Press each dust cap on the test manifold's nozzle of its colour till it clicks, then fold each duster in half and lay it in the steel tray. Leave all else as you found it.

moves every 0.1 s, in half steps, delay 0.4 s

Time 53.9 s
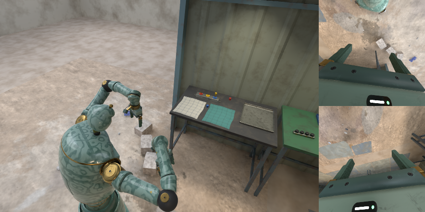C535 R533734423525596486549500587110e532695360 L477713508501600500441501581110e424668554

B529465497
B528466497
B527466497
B527467497
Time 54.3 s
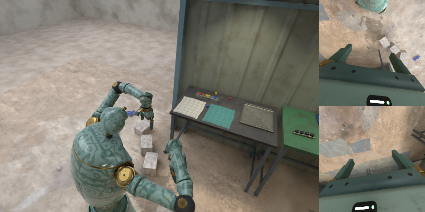C535 R551734417525596486550500587110e549695354 L496713503501600499442501582110e444668549

B527467497
B527468497
B526468497
B526469498
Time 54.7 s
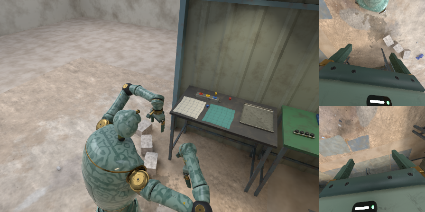C535 R569734411525596485551500586110e566695348 L515713497501600499443501582110e462668544

B525469498
B525470497
B524471497
B524471498
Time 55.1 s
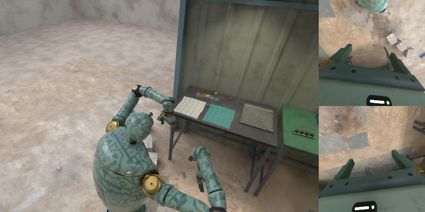C535 R586734405525596485552500586110e582695342 L532713492500600499444501583110e480668540

B523472498
B523472498
B522473497
B521474498
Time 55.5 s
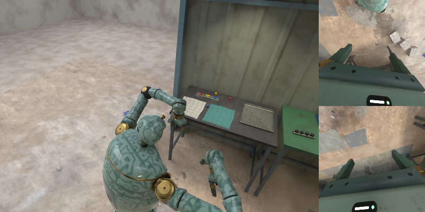C535 R601734400525596485552500585110e597695337 L548713487500600500444501583110e496668535

B521475498
B520475498
B520476498
B519477498
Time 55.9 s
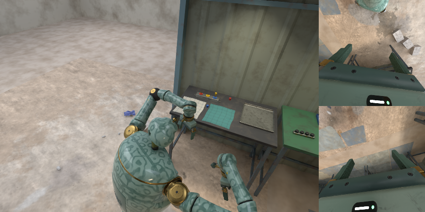C535 R615734395525596485553500585110e610695332 L563713483500600499445501583110e511668531

B518478498
B517479498
B518480498
B520480499
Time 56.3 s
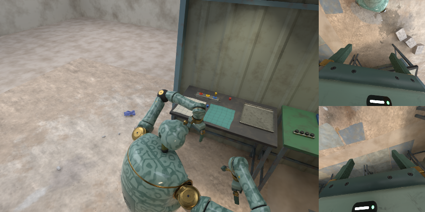C535 R628734391525596485553500585110e622695328 L576713478500600500445501584110e524668527

B519481498
B515482498
B512484498
B510485497
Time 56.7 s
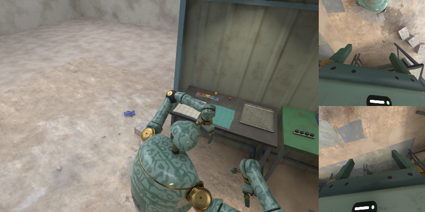C535 R642735389523596483554501584110e631695322 L591714477499600499445501584110e534667524

B510487496
B511488497
B511489498
B511487500
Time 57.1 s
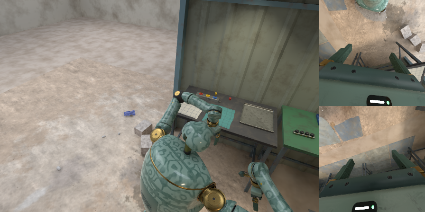C535 R645733381526595485554498584110e640695318 L594711470502600501446500584110e542666521

B510487501
B509488500
B508489500
B507490500
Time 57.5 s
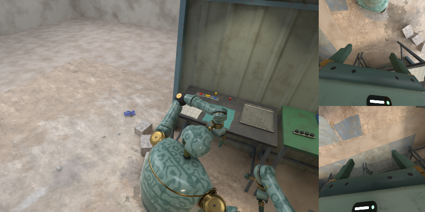C535 R654734381524596484555500584110e648695318 L604713470500600499446501584110e552668519

B506492500
B505493500
B504494500
B504495500
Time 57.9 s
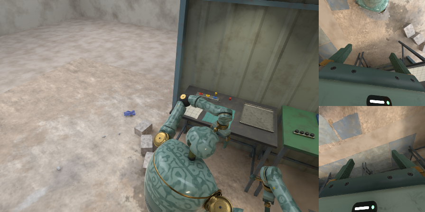C535 R660734379524596484555500584110e653695317 L610713468500600499446501584110e558668517

B503497499
B502498499
hold
hold
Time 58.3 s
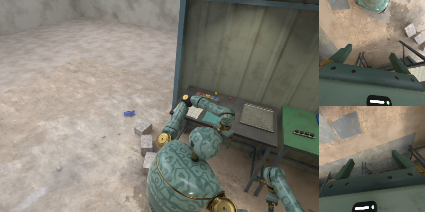C535 R663734377524596484555500584110e656695315 L613713466500600499447501584110e560668516

hold
hold
hold
B502500502
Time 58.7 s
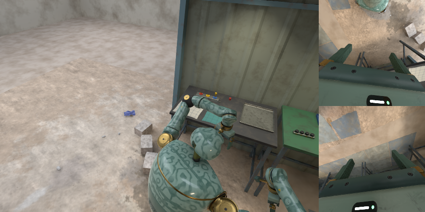C535 R664734377524596484555500584110e656695315 L614713466500600499447501585110e561668516

B504500503
B506500505
B507500506
B509499508
B511499509
B513499511
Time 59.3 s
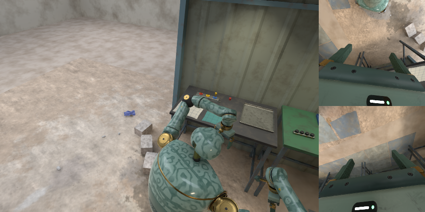C535 R665734379525596484554500584110e658695317 L615713467500600499446501584110e562668517

B514500512
B516500513
B517500514
B519499516
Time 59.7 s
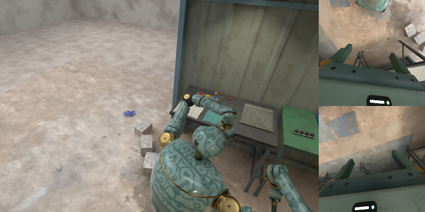C535 R669734384525596485552500585110e664695322 L616713471501600500444501583110e562668520

B520499517
B521499518
B522499519
B524499521
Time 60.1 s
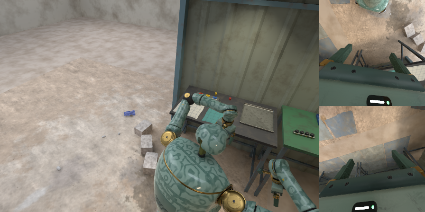C535 R676734393526596486548500587110e673695331 L619713478501600500441501580110e563668524

B525500521
B526500522
B527499522
B528499524
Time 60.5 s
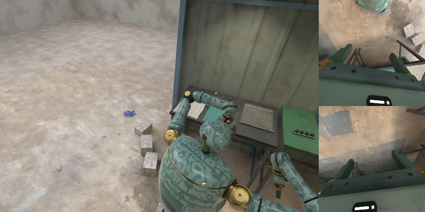C535 R683734405526596487544500590110e684695343 L622713487501600500436501577110e564668530

B528499524
B528499524
B529499525
B530500525
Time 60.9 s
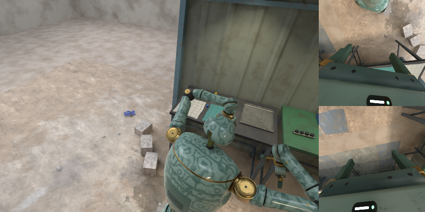C535 R692734421527596489538500593110e696695358 L626713498501600500431501573110e564668537

B530500525
B530499525
B529499525
B529499525
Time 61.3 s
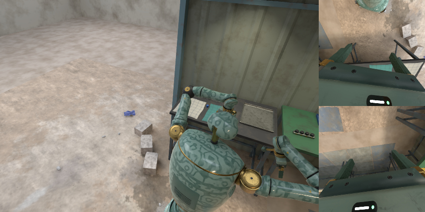C535 R700734438528596491531500595110e709695376 L628713510501600500426501568110e564668545

B529499525
B529499525
B529500524
B529500524
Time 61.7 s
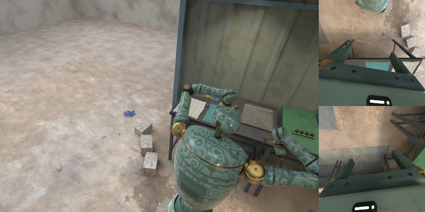C535 R707734456528596493524500597110e720695395 L630713523501600500422501562110e564668553

B528499523
B526499523
B525499522
B525499521
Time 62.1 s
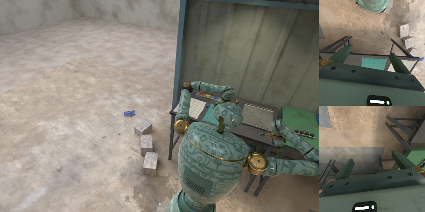C535 R712734474529596495517500599110e730695414 L631713536501600500417501556110e563668561

B524499520
B523500519
B521500518
B520499517
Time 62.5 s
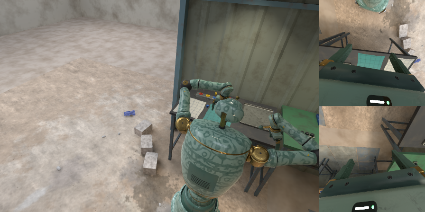C535 R716734490529596497511500599110e738695432 L631713547501600500414501551110e561668567

B518499516
B517499515
B516500513
B514500512
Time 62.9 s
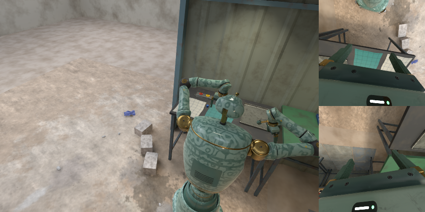C535 R718734505529596499505500600110e743695447 L630713556501600500411501546110e560668573

B512500510
B511499509
B509499508
B507500506
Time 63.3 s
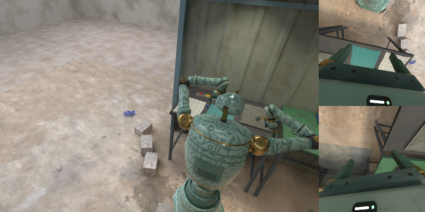C535 R719734515529596500501500600110e746695459 L630713563501600500410501543110e558668577

B505500505
B504500503
hold
hold
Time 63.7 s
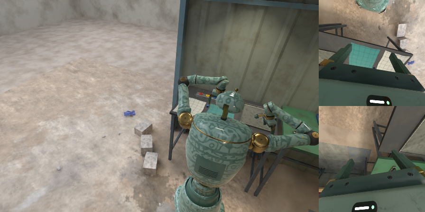C535 R720734521529596500499500600110e748695465 L629713567501600500409501541110e558668580

hold
R496498510500496500500
R495500524501488498500
R492502546501478496500
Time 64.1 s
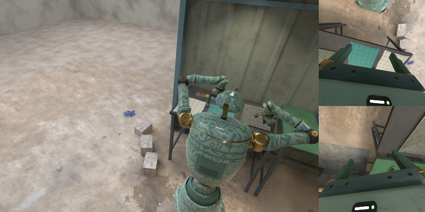C535 R720734523529596501498500600110e749695467 L629713568501600500408501540110e557668580

R489502565501472496500
R486502578501466496500
R486502580503464497500
R485502582504464495500
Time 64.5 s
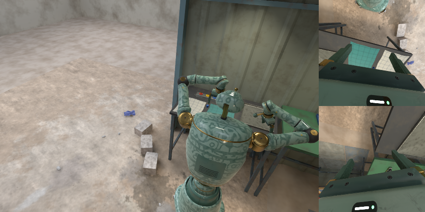C535 R719734527530595503491500600110e748695471 L629713568501600500408501540110e557668580

R485502582504464495500
R483502581504462495500
R485502582504462495500
R485502582502464494500
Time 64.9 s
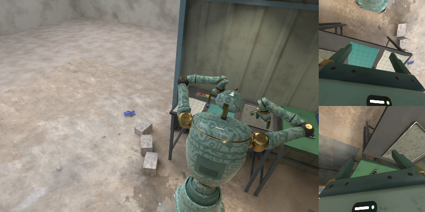C535 R716735544531594511467499594110e746693483 L629713568501600500408501540110e557668580

R485502582501464496500
R484502579503464497500
R485502572504466495500
R488500553503474497500
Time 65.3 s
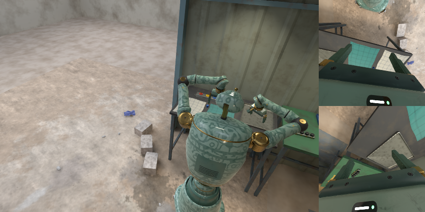C535 R713735561530593521444500583110e743693494 L629713568501600500408501540110e557668580

R493498536503484497500
R496498517503492500500
R499500504
hold
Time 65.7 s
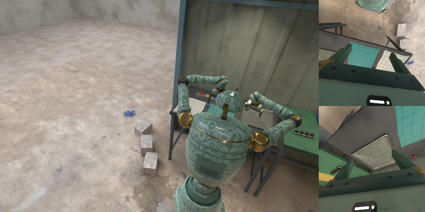C535 R710736575526592528426500568110e739693502 L629713568501600500408501540110e557668580

hold
hold
L500500497
L502500494497498497500
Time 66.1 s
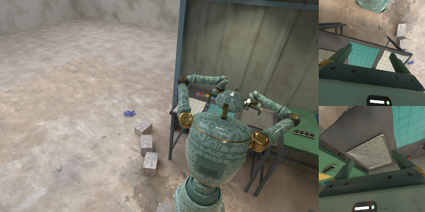C535 R710736578525592530424500565110e738694503 L629713568501600500408501540110e557668580

L508502488491496495500e497506503
L512502484487492494500e496502502
Re500506503 L514502478482488490500e495506503
L518500470479486487500e492512506
L523500464472482486500e492512506
L530494460466478484500e489512506
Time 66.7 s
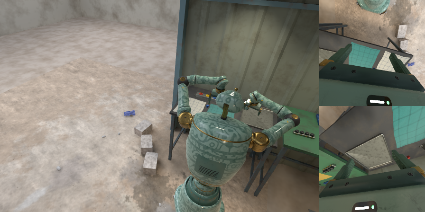C535 R710736578525592530424500565110e738694503 L630714567503600496408504538110e557669581

L534490455459472483500e488516508
L538482451453468483500e487520509
L542470452446462483500e487522509
L548458451439458485500e482526511
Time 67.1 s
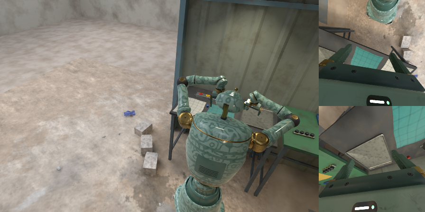C535 R710736578525592530424500565110e738694503 L634714561513597480405518525110e556671582

L551444457431452485500e485522508
L554430468423446489500e482524508
L557420486416442493500e482532511
L559410506406440498500e482534511
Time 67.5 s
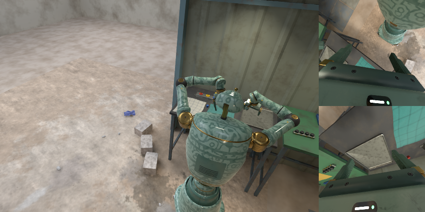C535 R710736578525592530424500565110e738695503 L643709551532583454406532493110e553675584

L556406530400438503500e478528507
L554406557391436506500e476530506
L549414587385434511500e477534509
L541432615378434513500e478536507
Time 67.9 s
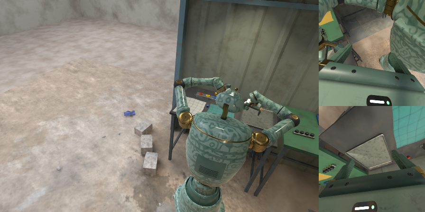C535 R710736578525592530424500565110e738695503 L654695546558548434420519443110e550680585

L530454640373436515500
L518484656369438516500
L505516666367440519500
L489552668364438520500
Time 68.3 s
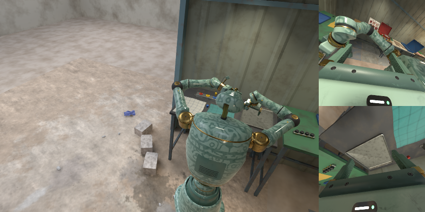C535 R710736578525592530424500565110e738695503 L665677560585504447454458422110e545686586

L473582659367438519500
L458608641370438519500e476534500
L445624619375438519500
L438628589388438519500e486530501
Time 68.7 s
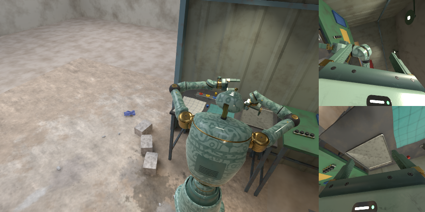C535 R710736578525592530424500565110e738695503 L668675592599488495488403480110e541692587

L435616563402440521500e496520502
L435600539415446522500e499512502
L434586522426450521500e502506501
L434576506435452523500e502506501
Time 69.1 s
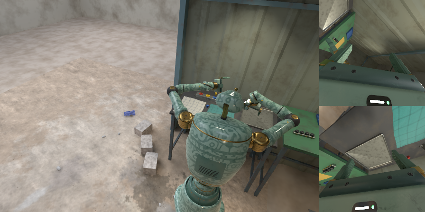C535 R710736578525592530424500565110e738695503 L659698620591517537490423563110e537698587

L436566495442456524500e506506502
L438554486449462525500e506506502
L439546482456466523500e506506502
L443540477462468523500e506506502
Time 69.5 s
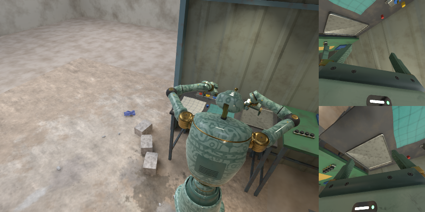C535 R710736578525592530424500565110e738695503 L646718627570554546468466589110e536700587

L447532475466472521500e506506502
L452524477472478520500e506506502
L456518478476482519500e504502501
L462514480480484517500e504500501
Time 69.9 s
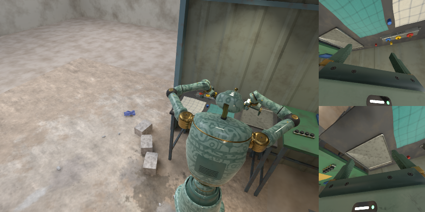C535 R710736578525592530424500565110e738695503 L633730624548579538448491585110e537702587

L468508482484488515500e504500501
L475506486487490512500e506504502
L481504489492494509500e504502501
L487502491495496506500e500500500
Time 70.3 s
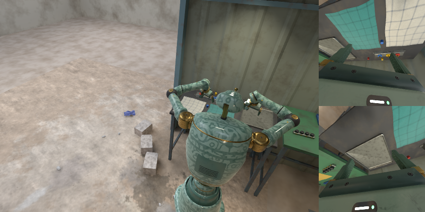C535 R710736578525592530424500565110e738694503 L623735620531591527436499577110e537702588

L491500495496498505500e500498500
hold
hold
hold
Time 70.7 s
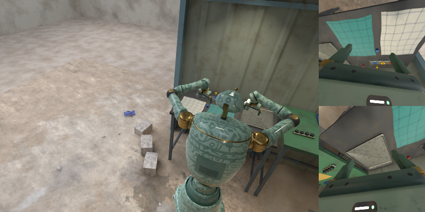C535 R710736578525592530424500565110e738694503 L618736617523595522431500573110e538703588

hold
hold
hold
B501500500
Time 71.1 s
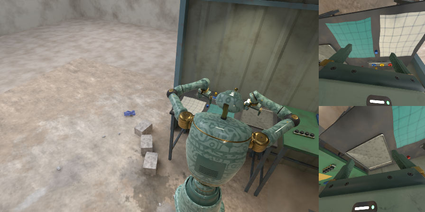C535 R710736578525592530424500565110e738695503 L618737617521596520431500572110e538703588

B502501500
B504502501
B506503501
B507504501
B509505501
B510506501
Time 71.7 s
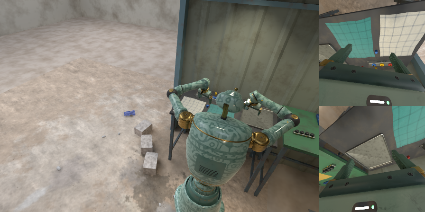C535 R710736579525592530424500565110e738695504 L618736617521596520431500572110e538703589

L500498500 B512507501
B513507501
B515508502
B516509502
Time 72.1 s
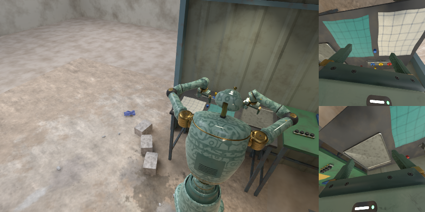C535 R709736583525592530424500565110e738695509 L617736622521596520431500572110e537703592

B518510502
B519510502
B520510503
B521511503
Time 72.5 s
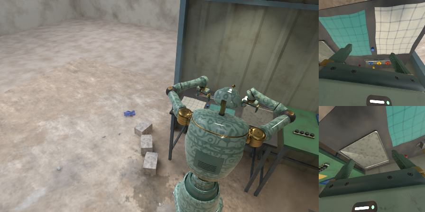C535 R708736590525592530423500564110e737695516 L616736628521596520430500572110e536703599

B521512503
B522512502
B523513503
B524513503
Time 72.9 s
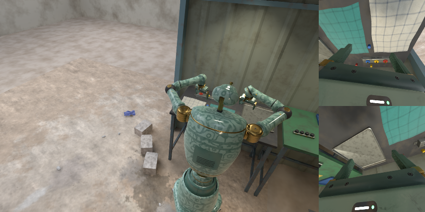C535 R706736600525592530423500564110e736695526 L614736638521596521430500571110e534703608

B525513503
B525513503
B525514503
B525514503
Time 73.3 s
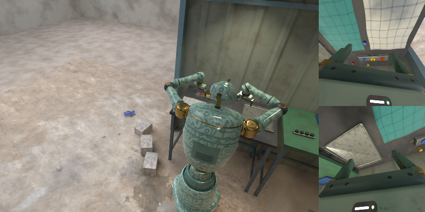C535 R704736612524592530422500563110e734695538 L611736649521596521429500571110e532703618

B526514503
B526514503
B525514503
B525514503
